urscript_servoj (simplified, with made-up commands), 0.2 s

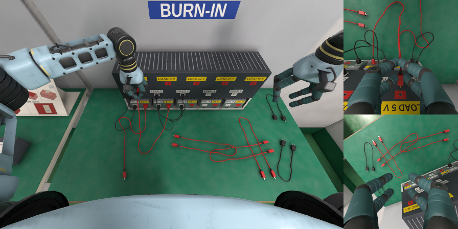R joints 121 81 -101 116 103 -104 -28, 390 -350 345, 1 0 -100, 42 91 0, 29, tips 18 -23 131, 19 23 131, -19 23 131, -19 -23 131. L joints 93 36 -96 89 93 -87 -37, 516 152 220, -1 1 -100, 0 100 1, 0, tips 19 0 129, 19 -7 132, -19 -11 130, -19 10 130. Torso joints 763. Base. Head 0 57. Camera 124 -1 650, 55 0 -84, 0 -100 0
right: servoj([2.1046, 1.4128, -1.7655, 2.0324, 1.7919, -1.8214, -0.4926])
right: rq_move(188)
right: set_thumb([0.018, -0.023, 0.131])
right: set_index([0.019, 0.023, 0.131])
right: set_middle([-0.019, 0.023, 0.131])
right: set_ring([-0.019, -0.023, 0.131])
left: servoj([1.6259, 0.6253, -1.6739, 1.5463, 1.6176, -1.5145, -0.6500])
left: rq_move(255)
left: set_thumb([0.019, 0.000, 0.129])
left: set_index([0.019, -0.007, 0.132])
left: set_middle([-0.019, -0.011, 0.130])
left: set_ring([-0.019, 0.010, 0.130])
set_torso([0.763])
set_base([0.000, 0.000, 0.0000])
set_head([-0.0008, 0.9883])

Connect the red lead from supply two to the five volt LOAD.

right: set_thumb([0.018, -0.024, 0.131])
left: servoj([1.6257, 0.6203, -1.6733, 1.5350, 1.6183, -1.5153, -0.6564])
left: set_thumb([0.019, -0.037, 0.093])
left: set_index([0.019, 0.044, 0.064])
left: set_middle([-0.019, 0.039, 0.072])
left: set_ring([-0.019, -0.039, 0.071])
set_base([0.000, 0.000, 0.0001])
